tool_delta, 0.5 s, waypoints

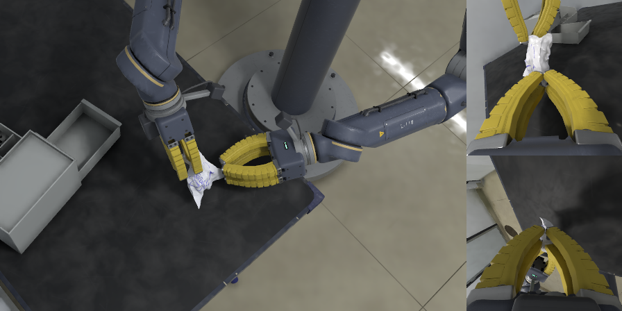R 41 1009 474, 32 88 -35, -33 45 83, 2. L 113 1060 501, -95 24 -21, -16 20 97, 0. Camera 1115, 11 89 45, 99 -12 0

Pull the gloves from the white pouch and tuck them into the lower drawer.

R497501498502496509498 L497494495490502503500
